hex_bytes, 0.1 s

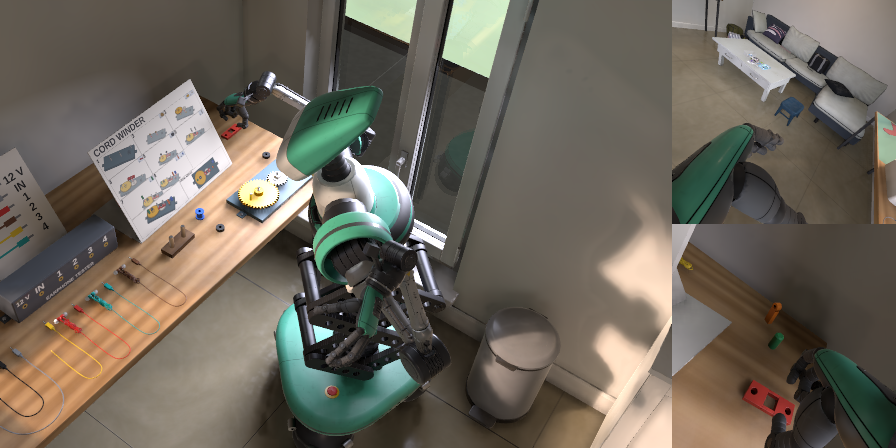R -220 1579 1954, -7 100 -7, -85 -2 53, 24, tips 17 20 106, 17 74 107, 6 43 74, -10 40 66, -21 39 60. L 76 1264 903, -84 53 -14, -26 -15 95, 96, tips 15 12 123, 21 -106 124, 4 -106 125, -13 -107 122, -28 -104 102. Base. Camera 1613, 6 72 69, 100 -8 0

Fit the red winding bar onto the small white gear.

7FF7FE806800800800BF7800800800800800800800800800800800800800800800800800800800800800000800800800800800800800800800800800800800800800800800800
